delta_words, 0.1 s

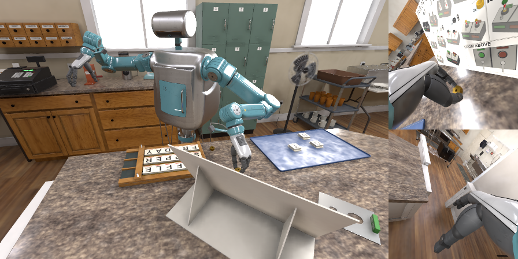R -578 227 947, 0 100 0, -57 0 -82, 96, tips 15 -12 123, 21 106 124, 4 106 125. L 172 472 543, 0 100 -1, -42 1 91, 9, tips 17 -30 124, 16 -63 125, 6 -45 63. Base. Camera 542, 0 48 88, 100 1 0

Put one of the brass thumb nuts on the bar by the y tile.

R right 0 tipaway 0t500500500 L left 60 up 2 away 15 cw 3 close 9t501486496i502515495m500500501 B500500500
